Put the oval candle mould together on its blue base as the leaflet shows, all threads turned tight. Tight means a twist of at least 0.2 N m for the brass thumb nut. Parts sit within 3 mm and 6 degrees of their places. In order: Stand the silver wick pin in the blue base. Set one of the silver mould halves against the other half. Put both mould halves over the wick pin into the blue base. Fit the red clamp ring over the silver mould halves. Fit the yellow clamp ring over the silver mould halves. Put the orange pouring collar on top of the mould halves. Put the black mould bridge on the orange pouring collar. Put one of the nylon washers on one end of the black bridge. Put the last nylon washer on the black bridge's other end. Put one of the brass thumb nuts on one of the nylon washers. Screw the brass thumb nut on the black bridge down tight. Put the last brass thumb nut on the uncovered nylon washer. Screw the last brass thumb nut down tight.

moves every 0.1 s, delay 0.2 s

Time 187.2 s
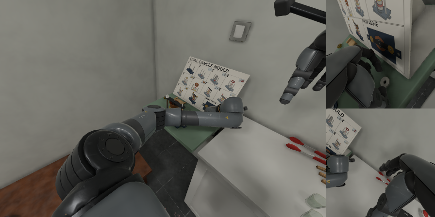C539 R575539313500600500577500563096t517487622i529606623m506607625r482607621e596515222 L569636383500600499534499406018t517477607i526430609m506456575r487460566e489588340

hold
L500501499
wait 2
L501501499i500500501
Lt500497500i500502500
Lt500495500i499505500
hold
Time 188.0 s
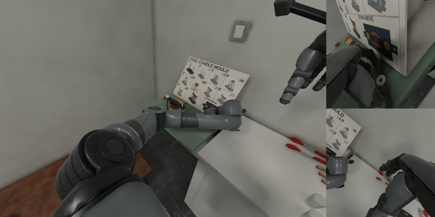C539 R575539313500600500577500563096t517487622i529606624m506607625r482607621e596515222 L570638383500600500534500406018t517477607i526430609m506456575r487460566e489588340

Li499504500
Li499504500
Lt500499500i499504500
Lt500498500i500504500
Lt500497500i500504500
